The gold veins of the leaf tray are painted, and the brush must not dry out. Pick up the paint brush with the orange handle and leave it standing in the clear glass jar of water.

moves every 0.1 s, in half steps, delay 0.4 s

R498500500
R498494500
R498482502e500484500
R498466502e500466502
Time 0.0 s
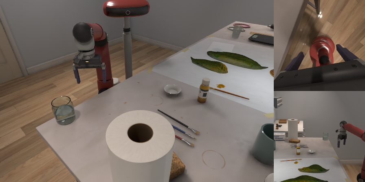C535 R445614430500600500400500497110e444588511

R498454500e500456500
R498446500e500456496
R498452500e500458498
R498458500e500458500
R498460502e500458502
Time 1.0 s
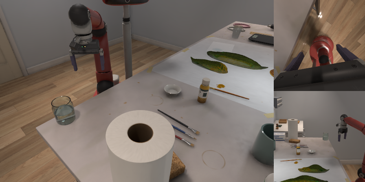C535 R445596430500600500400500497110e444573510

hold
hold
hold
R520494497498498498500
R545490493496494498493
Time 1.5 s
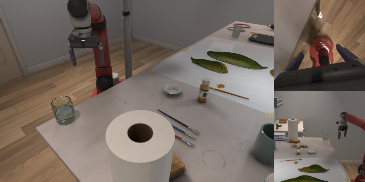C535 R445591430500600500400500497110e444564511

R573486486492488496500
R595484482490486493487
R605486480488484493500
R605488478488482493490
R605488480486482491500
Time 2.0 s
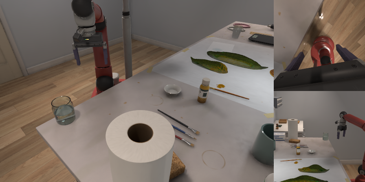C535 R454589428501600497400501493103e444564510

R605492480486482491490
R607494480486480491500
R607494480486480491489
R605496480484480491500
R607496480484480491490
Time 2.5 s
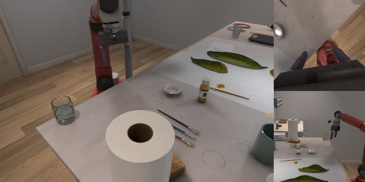C535 R483586423509599487403505477075e446564504

R607498480484480491500
R607500482487480489491
R605502482487478489500
R605502482484478491493
R607504482484480491500
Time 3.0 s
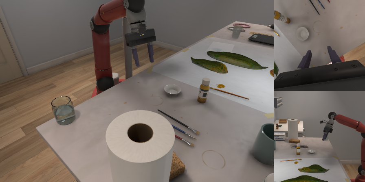C535 R513586417519595477410508458054e451564493

R607506482484480491497
R605508480484480491500
R605508482484480491500
R605510482486480491500
R605514482486480491500
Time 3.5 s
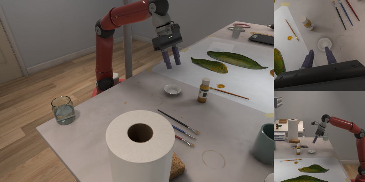C535 R539587412530591470419508442035e458566483

R603518480486482491500
R603520482486482491500
R601526482486484491500
R597532482488484493500
R585540483490486493500
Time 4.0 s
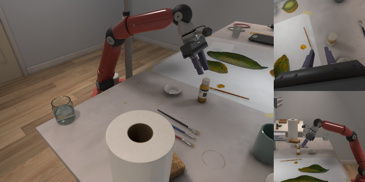C535 R571591406543583466433504426035e475574468

R569544484492490494500
R543536488494494496500
R520526493
R506512498
R500502500
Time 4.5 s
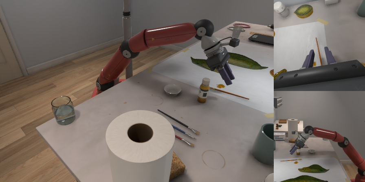C535 R596602401553577465443501418035e492586460

hold
hold
hold
hold
R496496504
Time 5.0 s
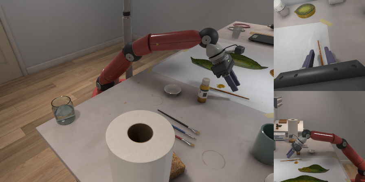C535 R599605400554576464444500417035e493588459

hold
R496496504
hold
hold
hold
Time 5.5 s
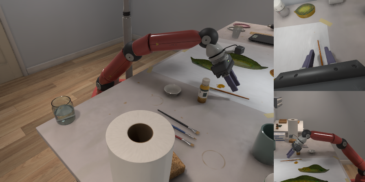C535 R599605400554576464444500417035e493587459

R500510500
R504520500
R506526498
R506526498
R504522498
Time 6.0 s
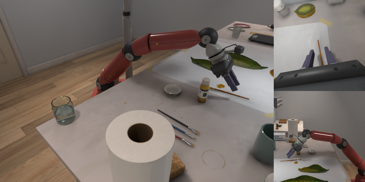C535 R599606400554577464444500417035e493587460

R502516500
R502508500
hold
hold
R500502502500500500465
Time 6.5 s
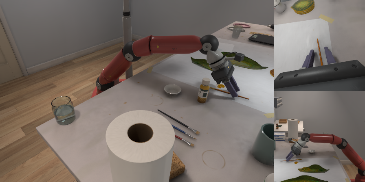C535 R600612399553577464444500417035e493587459

hold
hold
R500502502
hold
hold
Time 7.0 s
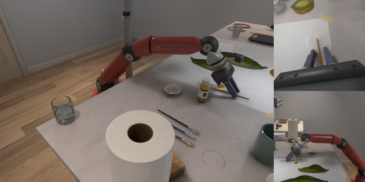C535 R601613399554576464444500417014e493588459

R498500502
R496490504
R492478508
R487460509
R483448511
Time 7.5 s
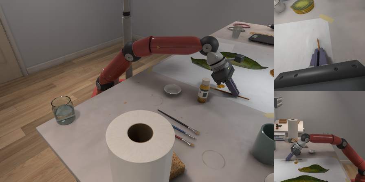C535 R601613399554576464444500417004e493588459

R485456509
R490468507
R494484506
R496492504
hold
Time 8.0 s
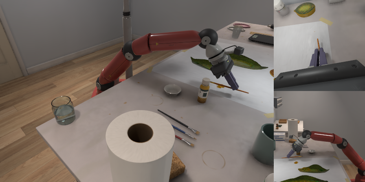C535 R598604401554576464444500417004e492587460

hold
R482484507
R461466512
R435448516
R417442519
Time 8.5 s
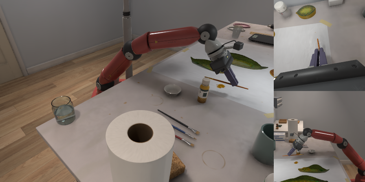C535 R597602401553576464444500417004e492587461

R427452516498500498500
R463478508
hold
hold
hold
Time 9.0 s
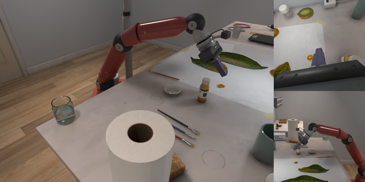C535 R582590405554576463444500417000e478576467

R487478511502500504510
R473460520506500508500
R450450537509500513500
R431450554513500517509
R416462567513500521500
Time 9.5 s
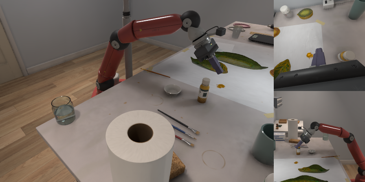C535 R580589406553577464444500417004e478576467

R408480571515500523508
R406498573517500525500
R406512573517500525506
R408528571517500525500
R412542567517502525500
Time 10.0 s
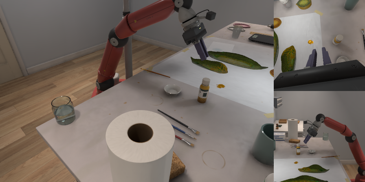C535 R562579420540587473444500417027e473572473

R420560559517502525500
R433574552517500523500
R452580537513500519500
R469578522511500517500
R483562511507500510500
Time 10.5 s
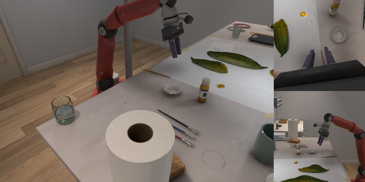C535 R539588437519597487444500417033e459566487

R494540504
R498518502
R498504502
R498498502500500500500
hold
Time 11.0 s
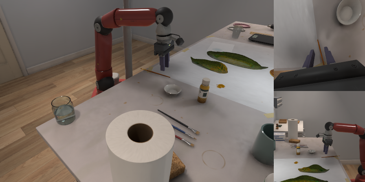C535 R532605443508600495444500417033e455565492

hold
hold
R500498500
hold
hold
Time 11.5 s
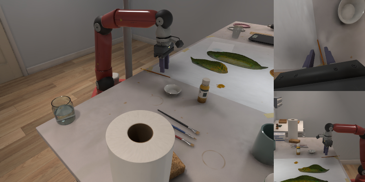C535 R531607443508600495444500417033e455564493

R498500500
hold
hold
R498508502
R500520502
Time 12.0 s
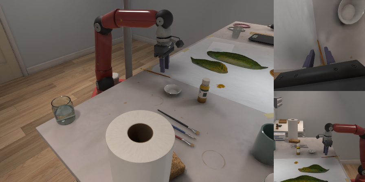C535 R532607443508600495444500417033e455564492

R500526500
R500526500
R500520500500498500500
R498514502
R498510502500500500500
